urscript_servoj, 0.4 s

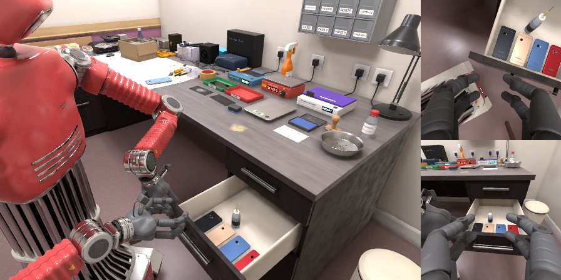R joints 15 47 -41 130 30 -28 99, 456 -58 305, 59 73 -35, 77 -63 0, 54, tips 18 -35 147, 18 35 147, -18 35 146, -18 -35 146. L joints 64 23 -91 117 45 -104 -115, 382 73 191, 17 21 -96, 88 -47 6, 40, tips 18 28 147, 18 -28 146, -18 -28 146, -18 28 147. Torso joints 291. Camera 618 -568 874, -10 85 -52, 99 12 0
servoj([0.2691, 0.8153, -0.7192, 2.2613, 0.5203, -0.4857, 1.7247]) # right
rq_move(145) # right
set_thumb([0.018, -0.035, 0.147]) # right
set_index([0.018, 0.035, 0.147]) # right
set_middle([-0.018, 0.035, 0.146]) # right
set_ring([-0.018, -0.035, 0.146]) # right
servoj([1.1199, 0.3982, -1.5912, 2.0403, 0.7795, -1.8199, -2.0076]) # left
rq_move(173) # left
set_thumb([0.018, 0.028, 0.147]) # left
set_index([0.018, -0.028, 0.146]) # left
set_middle([-0.018, -0.028, 0.146]) # left
set_ring([-0.018, 0.028, 0.147]) # left
set_torso([0.291])

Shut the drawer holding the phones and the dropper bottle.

set_thumb([0.018, -0.036, 0.146]) # right
set_index([0.018, 0.036, 0.146]) # right
set_middle([-0.018, 0.035, 0.147]) # right
set_ring([-0.018, -0.035, 0.147]) # right
servoj([1.1401, 0.3435, -1.7987, 1.9442, 0.6859, -1.6903, -2.1446]) # left
rq_move(174) # left
set_index([0.018, -0.028, 0.147]) # left
set_middle([-0.018, -0.027, 0.146]) # left
